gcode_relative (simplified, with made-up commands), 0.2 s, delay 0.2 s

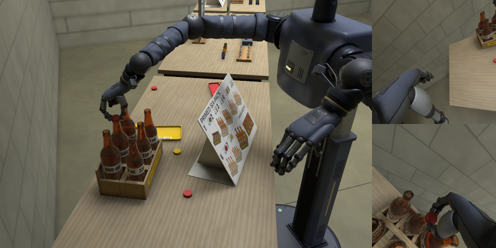R 741 -164 259, 0 0 -100, 95 -32 0, 25, tips 15 27 124, 23 68 125, 6 67 124, -10 43 56, -22 42 51. L 403 412 400, 0 0 -100, -100 0 0, 96, tips 15 12 123, 21 -106 124, 4 -106 125, -13 -107 122, -28 -104 102. Base. Camera 848 918 903, -27 -79 -54, -94 34 -2

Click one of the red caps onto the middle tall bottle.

T1 G91 G1 X-0.3 Y0.1 Z1.0 A0.0 B0.0 C0.0 S12.0
T1 M100 (thumb) -2.0 -22.1 6.0
T1 M100 (index) 1.1 13.0 3.1
T1 M100 (middle) 0.2 10.4 3.0
